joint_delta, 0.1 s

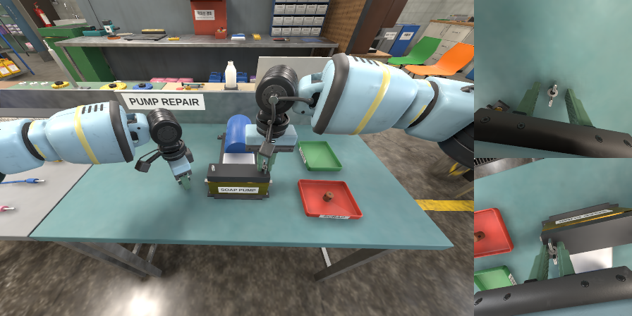R joints 132 23 -94 95 -81 90 -107, 513 -76 113, 0 -1 -100, 2 100 -1, 16. L joints 125 36 -102 96 92 -80 2, 539 177 14, -1 0 -100, 85 53 -1, 45. Torso joints 334. Base. Head 0 45. Camera 218 0 438, 71 0 -71, 0 -100 0

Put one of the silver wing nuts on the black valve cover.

R499500499500499499501485 L500500500499500500500500
